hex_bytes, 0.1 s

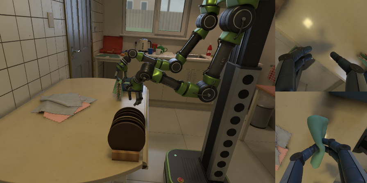R -107 420 1270, -5 100 -2, 96 5 27, 1, tips 0 -10 146, 12 9 147, -12 9 147. L 1 436 958, -8 99 11, -61 -14 78, 48, tips 0 33 145, 12 -32 147, -12 -32 147. Base. Camera 1342, 2 36 93, 100 -6 0

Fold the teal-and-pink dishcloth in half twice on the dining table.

7FC85684782C7F8803FFF8008008008008008008008008008008008008008008009D9800800800800800800800800800800800800
